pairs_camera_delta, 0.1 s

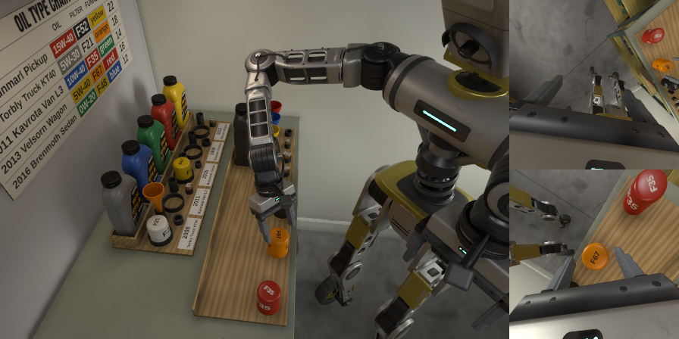R 64 156 859, 21 87 45, -79 42 -44, 73. L 277 169 485, 0 72 69, -50 -60 62, 110. Base. Camera 812, 0 -72 -69

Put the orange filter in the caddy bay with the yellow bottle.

R: position x=-1 y=+12 z=+12 rotation rx=+0.0 ry=+0.3 rz=+0.3 | base forward=+0 left=+0 turn_left=+0.0
